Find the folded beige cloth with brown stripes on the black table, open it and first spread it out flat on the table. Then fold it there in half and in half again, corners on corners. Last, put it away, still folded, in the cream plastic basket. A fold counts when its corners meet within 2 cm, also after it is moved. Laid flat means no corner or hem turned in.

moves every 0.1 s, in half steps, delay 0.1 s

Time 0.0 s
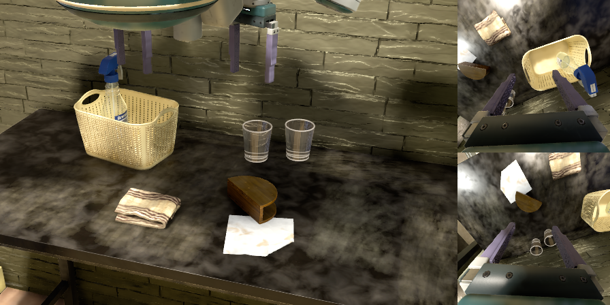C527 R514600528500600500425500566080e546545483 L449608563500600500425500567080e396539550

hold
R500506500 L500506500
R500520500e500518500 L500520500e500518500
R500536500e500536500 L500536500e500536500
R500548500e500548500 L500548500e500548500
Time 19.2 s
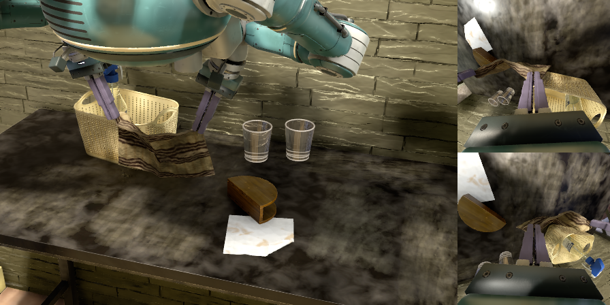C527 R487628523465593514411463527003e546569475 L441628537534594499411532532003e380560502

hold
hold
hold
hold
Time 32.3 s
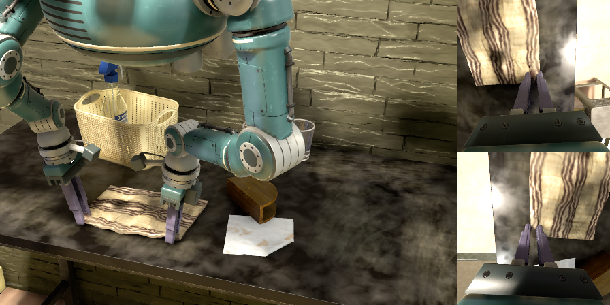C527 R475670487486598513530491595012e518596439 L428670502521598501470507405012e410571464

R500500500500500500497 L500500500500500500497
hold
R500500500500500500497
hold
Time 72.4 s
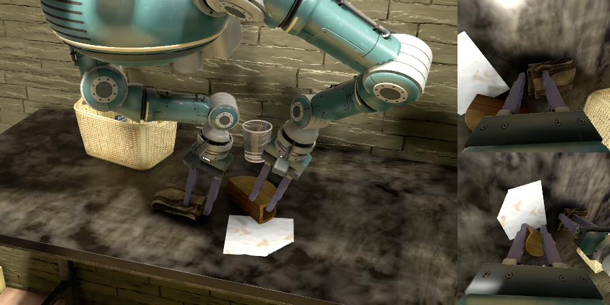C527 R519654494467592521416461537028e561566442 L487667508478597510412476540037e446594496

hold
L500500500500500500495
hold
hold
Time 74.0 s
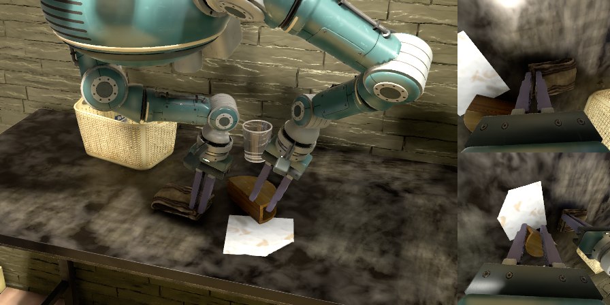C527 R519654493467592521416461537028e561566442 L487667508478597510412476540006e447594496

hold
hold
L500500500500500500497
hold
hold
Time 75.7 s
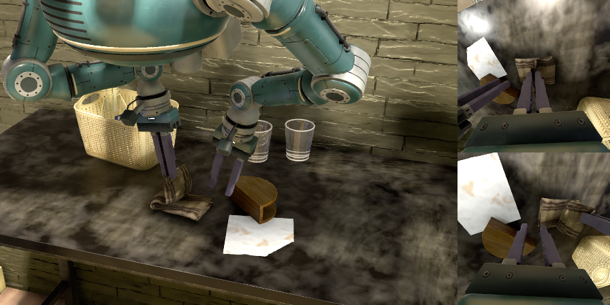C527 R498657512478596515412474539028e547576466 L472651514518598492411520540005e411591498

hold
hold
hold
R492508509499500496500
R485518518497500491500
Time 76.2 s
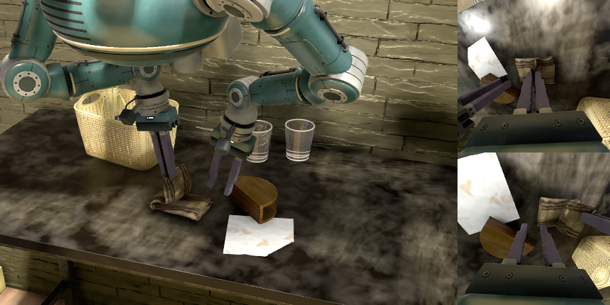C527 R498657513478596515412474539028e546576467 L472651514518598491411520540005e410590498

R475528528496500489500
R472532534494500487500 L500500500500500498500
R477532526496500489500
R485530514
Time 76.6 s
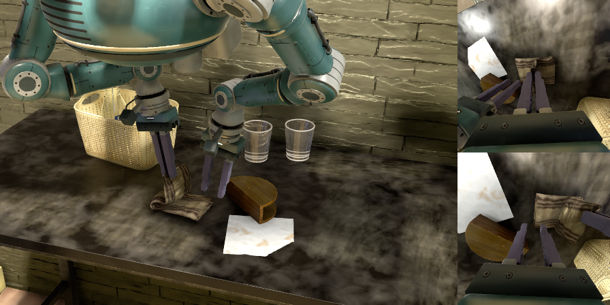C527 R493663518486598512410483540028e533580475 L472651514519598492411521540005e410590498

R497528506
R500524502
R500514500500500500500
hold
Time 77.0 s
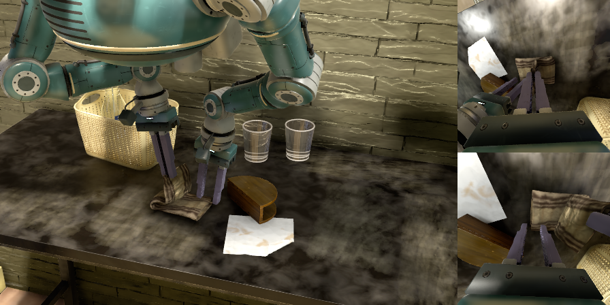C527 R492668520488599511410484540028e529581475 L472651514519598492411521540005e410590498

hold
R500498500500500500496
hold
hold
hold
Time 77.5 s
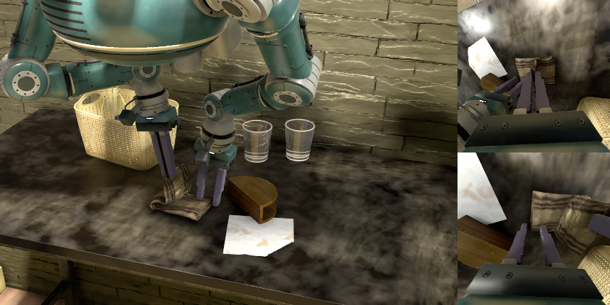C527 R492669519488599511410484540028e529581475 L472651514519598492411521540005e410590498

R500500500500500500496
hold
R500500500500500500496
hold
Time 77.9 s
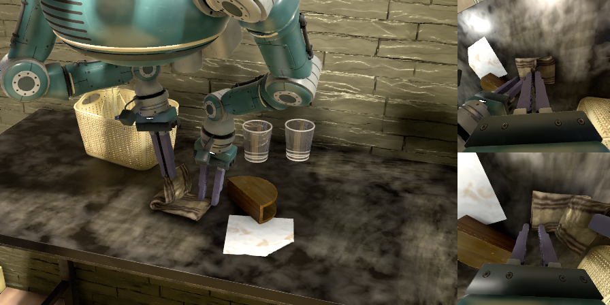C527 R492669519488599511410484540017e529581475 L472651514519598492411521540005e410590498

R500500502500500500496
hold
R500500500500500500497
hold
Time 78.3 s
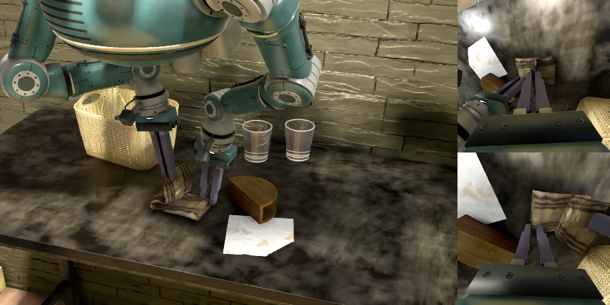C527 R492669520488599511410484540009e529581475 L472651514519598492411521540005e410590498

R500500500500500500497
hold
R500500500500500500497
hold
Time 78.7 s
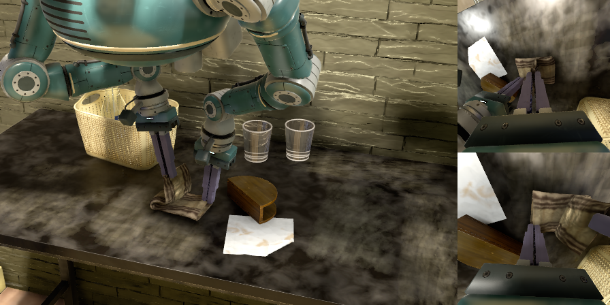C527 R492669520488599511410484540000e529581475 L472651514519598492411521540005e410590498

hold
hold
R498494502500500498528 L500500500498500498506
R498488502499500496500 L498500502495500493500
R495490503494500491500 L496500501494500487500
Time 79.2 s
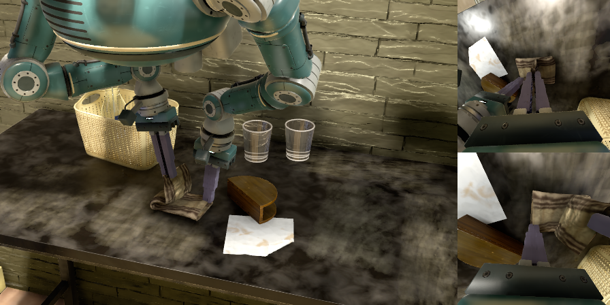C527 R492668520489599511410485540000e529581475 L472651514520598491411522540005e410590498

R495496503490502488500 L496502501493500482500
R495500503490502488500 L496502501491500480500
R498504502494500489500 L496502501491500482500
R498510500 L498500502494500487500
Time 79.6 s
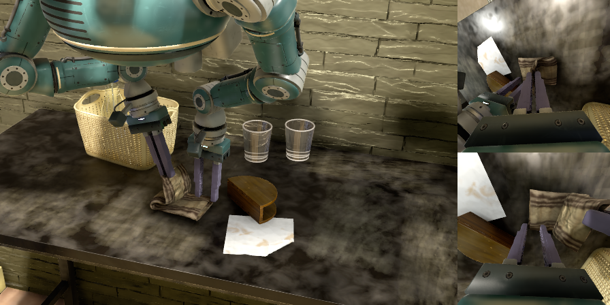C527 R491667520496600505409494542028e524580479 L472651515532594486415535539005e404587499

R498514500 L498500502496500491500
R502510500
hold
L500500500500500498500
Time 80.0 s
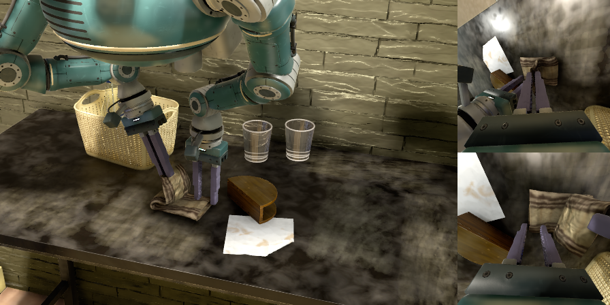C527 R491669520498600505409496541028e521581480 L471651515537591483417540538005e401586500

R500500500500500500496
hold
hold
hold
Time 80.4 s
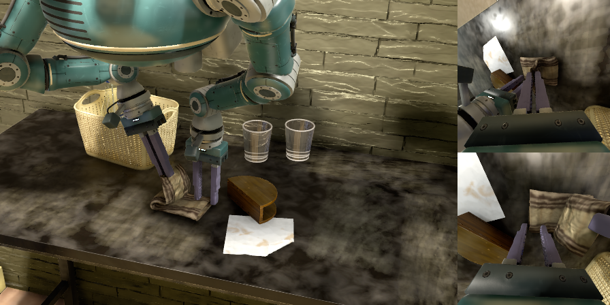C527 R491669520498600505409496541028e521581480 L471651515537591483417541538005e401585499

hold
R500500500500500500496
hold
R500500500500500500496
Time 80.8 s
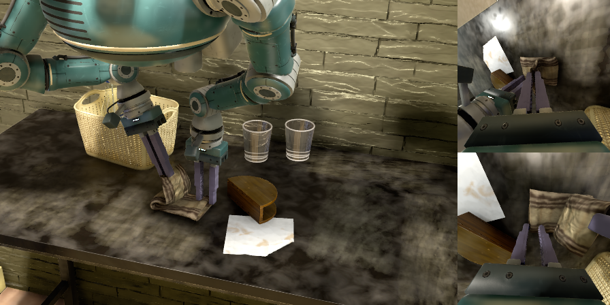C527 R491669520498600505409496541020e521581480 L471651515537591483417541538005e401585499

hold
R500500498500500500496
hold
R500500500500500500497
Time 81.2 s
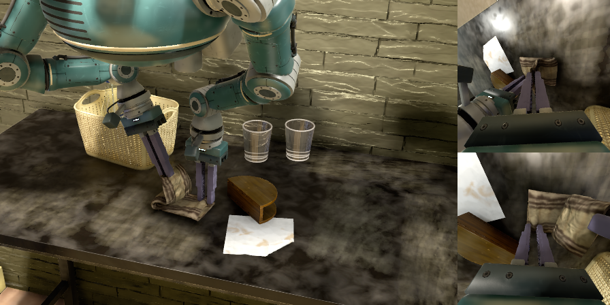C527 R491669520498600505409496541013e521581479 L471651515537591483417541538005e401585499

hold
R500500500500500500497
hold
hold
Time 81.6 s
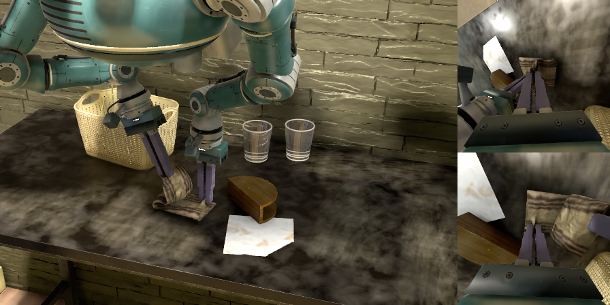C527 R491669520498600505409496541005e521581480 L471651515537591483417541538005e401585499

hold
R500500500500500500497
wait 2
R500502500500500500506
R502498498
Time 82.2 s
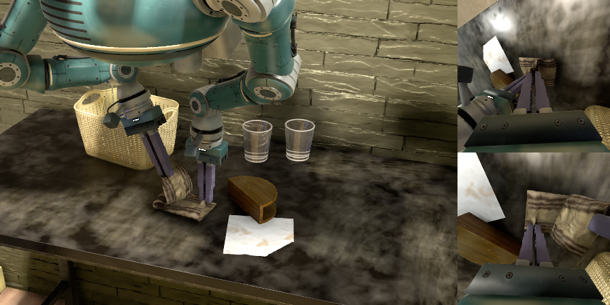C527 R491669520498600505409496541004e521581480 L471651515537591483417541538005e401585499

R507492497
R511490496500500502500
R511494496503500507500
R511498496504500511500
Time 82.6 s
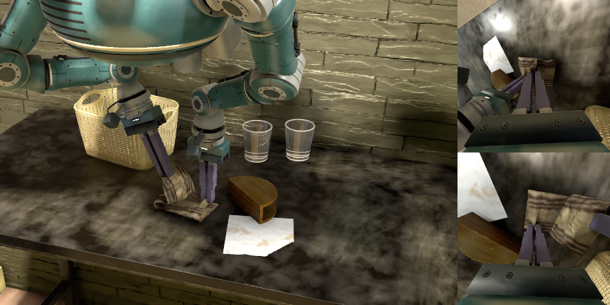C527 R492668520497600505409495541004e525580478 L471651515537591483417541538005e401585499

R513500494505500515500e540498483
R513500494507500516500e540496483
R511500494506500511500e531498483
R507500497503500507500
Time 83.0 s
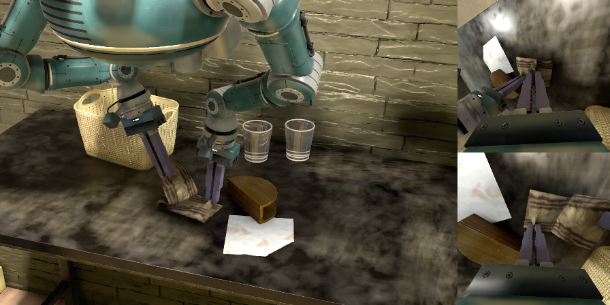C527 R495668518488599510410485541004e532580475 L471651515537591483417541538005e401585499

hold
hold
hold
R500500500500500500524
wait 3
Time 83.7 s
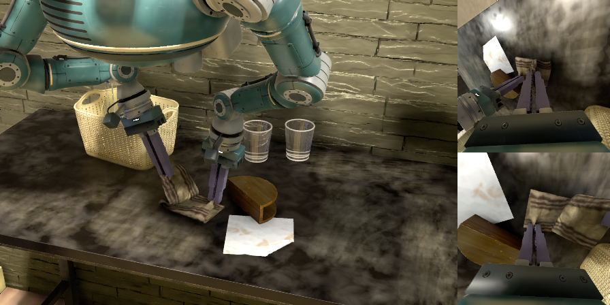C527 R495668518486598510410483541004e533580474 L471651515537591483417541538005e401585499

hold
hold
hold
hold
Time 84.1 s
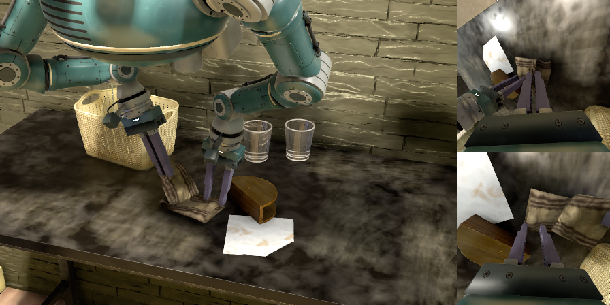C527 R495668518486598510410483541028e533580474 L471651515537591483417541538005e401585499

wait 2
R500498500 L498498500
R500484498 L485496503502500502500
R501466496 L472494511501498504500
R503446494 L456492517503496507500
R510436490502500502500 L445494521503496509500
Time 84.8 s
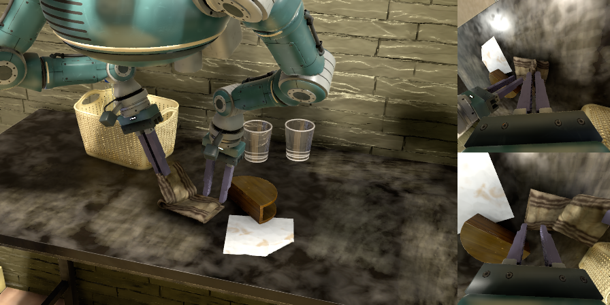C527 R496663518486598510410483541028e537578474 L467650516536592484416539537005e397583500

R531442473503500505500 L437504521504496511500
R552458457503500509500 L437516521504494511500
R571470444504500511500 L438528519504494511500
R578480437506500513500e575462412 L440536518504496511500
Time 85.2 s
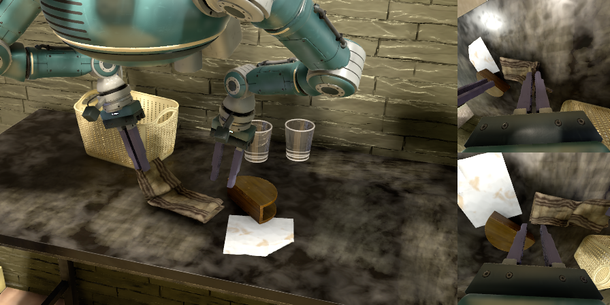C527 R503652511482598513411478540028e551573463 L455652521530595488412532535005e391578500

R583484434508500514500 L449538515504496509500
R585484434507500516500 L457538513503498507500
R580484437506500513500 L466538510501498504500
R575486442506500511500 L470536509
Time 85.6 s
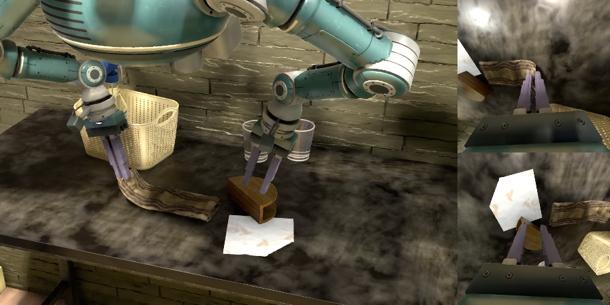C527 R518649500473595517413469539028e561566448 L446659523525596490410527534005e390576500

R559490456504500509500 L475532506
R538494470503500507500 L481526505
R519496487
L496504501
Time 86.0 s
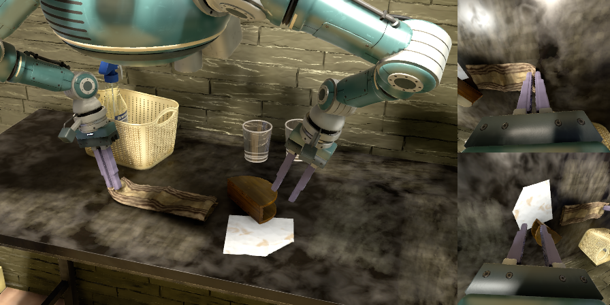C527 R531646490467592521416461538028e564559434 L440666525525597491409526533005e390576502

R500500500
hold
hold
L500500500500500500528
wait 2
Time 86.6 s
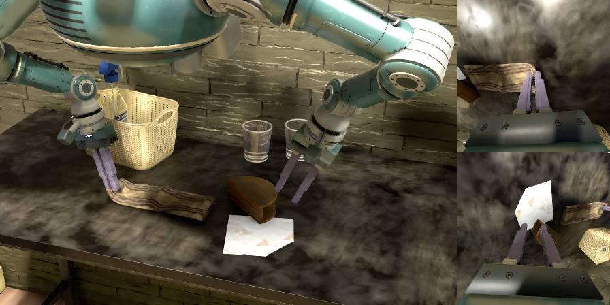C527 R531646490467592521416461538028e564559434 L440666525524597491409526534005e390576501

hold
hold
hold
hold
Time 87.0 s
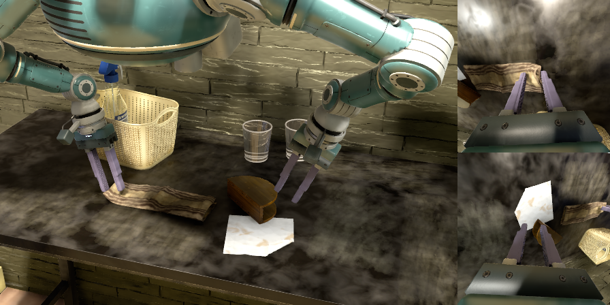C527 R531646490467592521416461538028e564559434 L440666525524597491409526534033e390576502

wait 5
L502492500
L504478501
L508460499
L515444497502500502500
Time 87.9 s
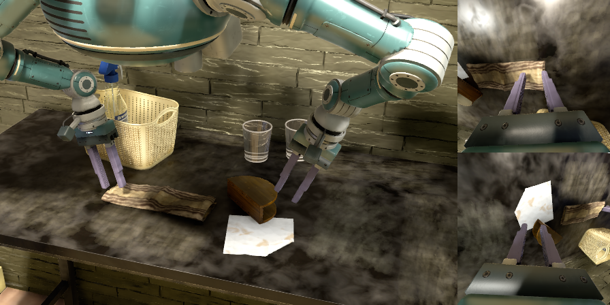C527 R531646490467592521416461538028e564559434 L440663525524597491409526534033e389575501

L534448492503500509507
L561466487503500515500
R502500500 L584484483507498519500
L593496480508498522500
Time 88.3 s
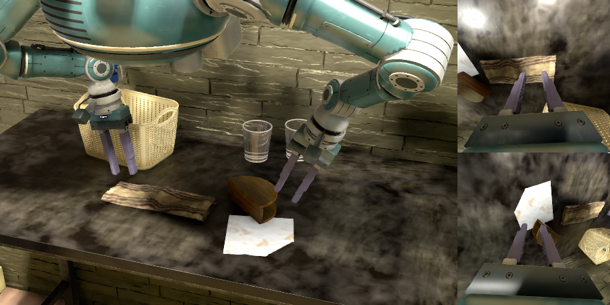C527 R531646490467592521416461538028e564559434 L452654523515599494407516534040e396581500

L595500478508498524500
L595500480508498524500
L597498479508498524500
L595500478508498524500
